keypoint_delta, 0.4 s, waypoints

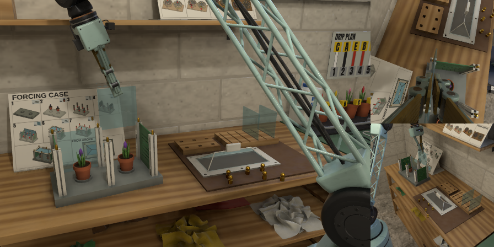R -242 241 1093, 31 94 15, 44 0 -90, 2. Camera 550, 0 32 95, 100 -1 0

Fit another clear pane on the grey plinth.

R500577499503500497499500505
